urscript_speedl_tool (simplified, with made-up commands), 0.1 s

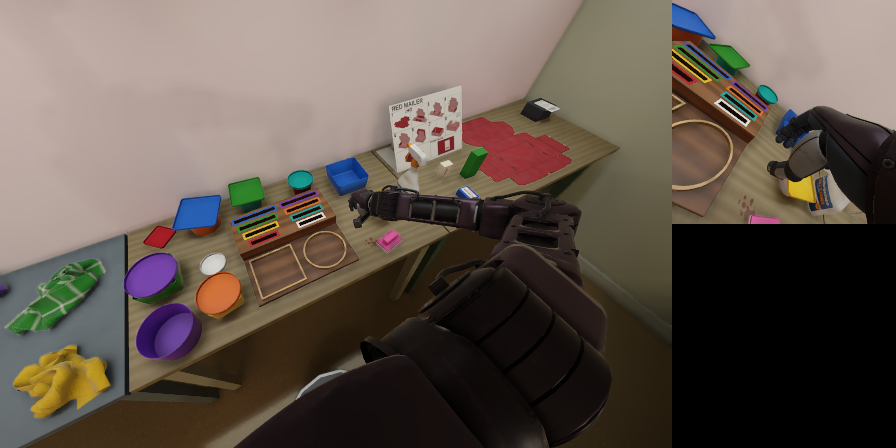R 63 580 476, -7 99 15, -40 -16 90, 26, tips 13 21 105, 20 58 105, 5 60 105, -9 34 55, -18 32 51. Base. Head -36 53. Camera 809, 0 80 60, 100 0 0

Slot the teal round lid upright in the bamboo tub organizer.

speedl(in_tool([0.160, 0.187, -0.048, -0.22, -0.09, 0.27]), a=5)
rq_move(206)
set_thumb([0.010, 0.085, -0.019])
set_index([0.000, -0.052, -0.010])
set_middle([0.000, -0.036, -0.010])
set_ring([0.000, -0.002, -0.015])
set_little([0.000, 0.000, 0.000])
set_base([0.000, 0.000, 0.00])
set_head([0.00, 0.00])
